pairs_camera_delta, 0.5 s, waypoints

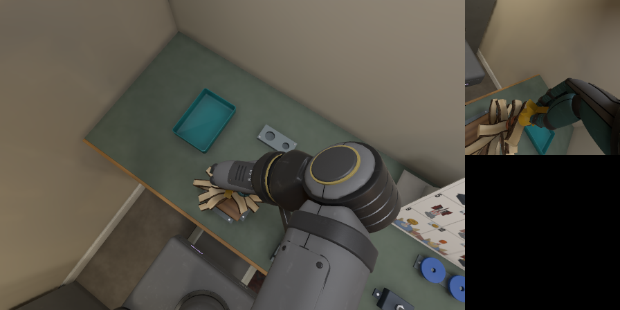R -1 50 376, 0 22 97, -95 -30 7, 9, tips 13 28 105, 18 50 106, 3 50 106. Base. Camera 729, 0 -23 -97

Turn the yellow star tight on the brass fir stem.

position x=+0 y=+0 z=+0 rotation rx=-0.5 ry=+9.5 rz=+41.3 grip=-9 thumb thumb_x=+3 thumb_y=+22 thumb_z=-9 index index_x=-1 index_y=-13 index_z=-5 middle middle_x=+1 middle_y=-6 middle_z=-3 | base forward=+0 left=+0 turn_left=+0.0
